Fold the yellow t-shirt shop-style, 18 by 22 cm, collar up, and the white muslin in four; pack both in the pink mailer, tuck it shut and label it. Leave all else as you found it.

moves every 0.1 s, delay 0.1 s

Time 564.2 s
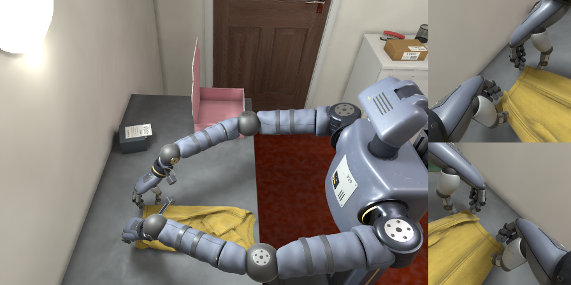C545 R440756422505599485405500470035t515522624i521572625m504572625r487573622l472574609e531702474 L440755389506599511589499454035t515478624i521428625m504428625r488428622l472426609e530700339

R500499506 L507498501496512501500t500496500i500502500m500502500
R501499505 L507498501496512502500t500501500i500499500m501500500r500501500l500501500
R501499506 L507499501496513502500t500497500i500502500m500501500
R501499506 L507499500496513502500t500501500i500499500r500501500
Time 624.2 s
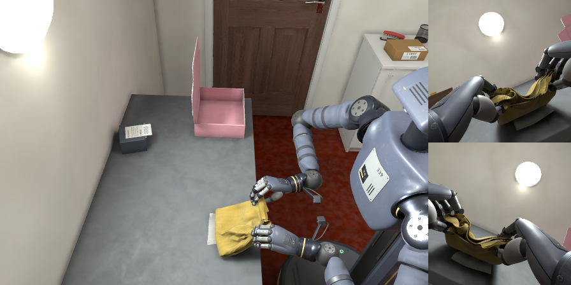C545 R537744416429562467433426503004t515537623i521556625m504557625r487552622l473553609e594730512 L535744386432563539567574497005t515463623i520444625m504443625r488449622l473447610e597723286

R491487500500500496500 L491487500499500496500i500511496
R490488500499500496500 L490487500500500497500
R490488501500500497500 L490488501500500497500
R490488501500500497500 L490489501500500496500
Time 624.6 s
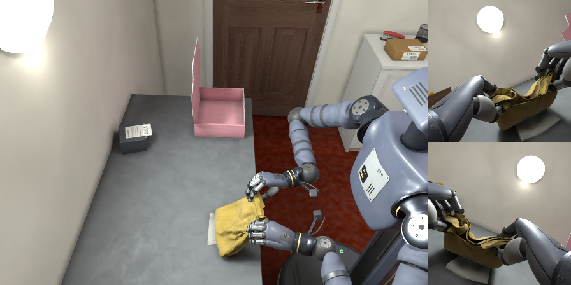C545 R533739416433566467429430503004t515537623i521556625m504557625r487552622l473553609e589727512 L531738386436566539571570496005t516463623i521444625m504443625r488449622l473447610e593720286

R490489501500500497500 L489489501500500496500t501484494
R489490500500500496500 L489490500500500497500
R489490500500500496500 L490491500500500497500
R489491501499500497500 L490491500500500497500
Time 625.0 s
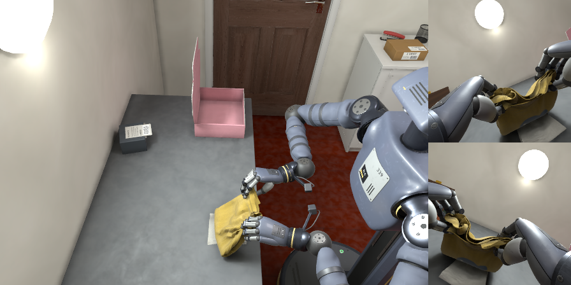C545 R528734416437570467425434503004t515537623i521556625m504557625r487552622l473553609e586724512 L527734386440570539575566496004t515463623i521444625m504443625r488449622l473447610e589717287

R489491501499500497500e491490501 L489491501499500497500
R489492501500500497500 L489492501499500497500
R489493501500500497500 L489492501500500497500
R489493501500500497500 L489492500500500497500
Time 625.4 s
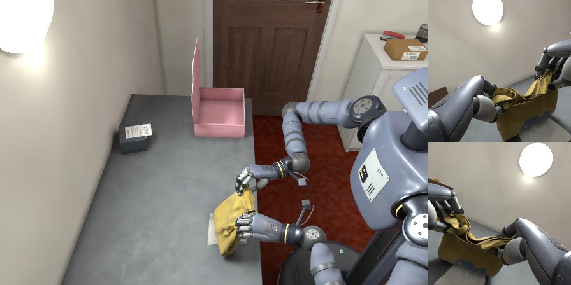C545 R523731416440573466422437504004t514537623i521556625m504557625r487552622l473553609e582720512 L522731386443573538578563496004t515463623i521444625m504443625r488449622l473447610e586714287

R489492501500500497500 L489493500500500497500e490488502
R489493500500500497500 L489493501500500497500e491490502
R489494500500500497500 L489494501500500497500e493493502
R489495501500500497500 L489495501500500497500
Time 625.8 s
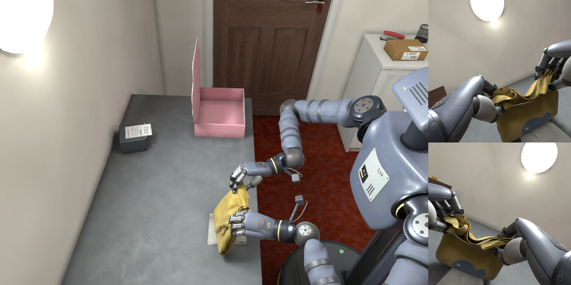C545 R519728416444575466419441504004t514537623i521556625m504557625r487552622l473553609e579717512 L517728387447576538581559496004t515463623i521444625m504443625r488449622l473447610e582710288

R490494501500500498500 L489495500500500497500
R490495501500500498500 L490494500
R493497501500500498500 L494496500499500499500
hold
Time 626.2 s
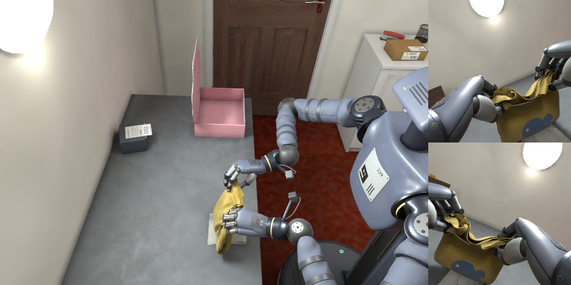C545 R514726417446577466417444504004t514537623i521556625m504557625r487552622l473553609e577714511 L513726387449577538583556496004t515463623i521444625m504443625r488449622l473447610e579707289

R500499500 L500500500
hold
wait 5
R500499500 L499499500
R496496500500500499500 L496496500500500498500
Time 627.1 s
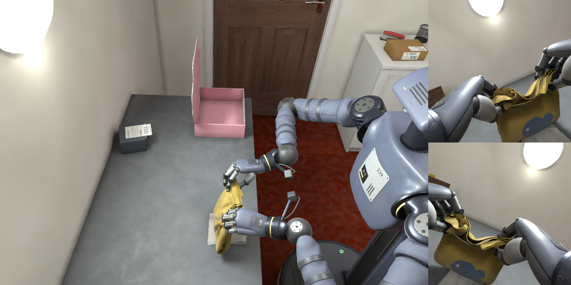C545 R514725417447578466417444503004t514537623i521556625m504557625r487552622l473553609e576714511 L512726387450578538583556495004t515463623i521444625m504443625r488449622l473447610e579707289

R492493500500500498500 L492492501500500497500
R489490501499500497500 L490490501500500497500
R489489501499500497500 L489489501500500497500
R491488501500500497500e492488499 L490488501500500497500
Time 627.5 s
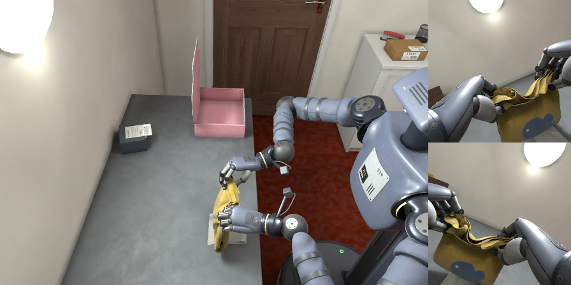C545 R510722417449579466415447504004t514537623i521556625m504557625r488552622l473553609e575712511 L509722387453580538585552496004t515463623i521444625m504443625r488449622l473447610e577704290

R493487501500500497500e492487499 L493488500500500498500
R495487500500500498500e493489499 L496487500500500498500
R498486500500500499500 L498486500
R500486500500500499500 L499485500500500499500
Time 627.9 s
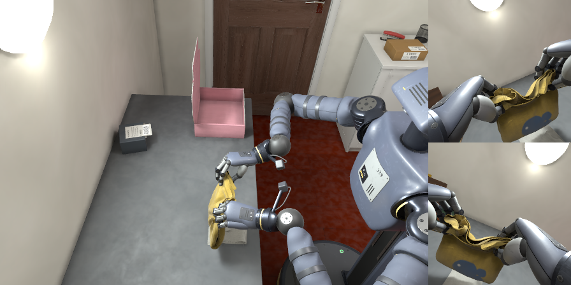C545 R507717417452581466413450504004t514537623i521556625m504557625r488552622l473553609e572707510 L506717387456581538587549495004t515463623i521444625m504443625r488449622l473447610e574701291

R500485500500500499500 L500485500500500499500e496488501
R500484500500500499500 L500484500500500499500
R500484500500500499500 L500484500
R501485500 L501485500500500499500
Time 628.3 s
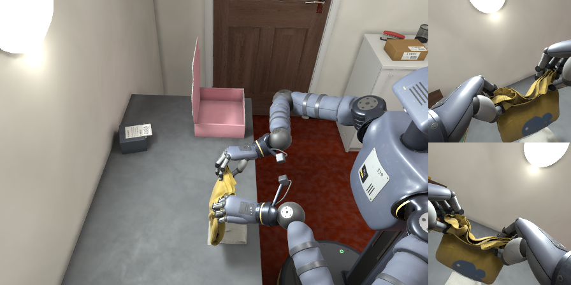C545 R507710417453582466413452504004t514537623i521556625m504557625r488552622l473553609e570703510 L506710387457582538588548496004t515463623i521444625m504443625r488449622l473447610e572696291

R500484500500500499500 L500484500
R500484500 L500484500500500499500
R500485500500500499500 L500484500
R500485500 L500485500
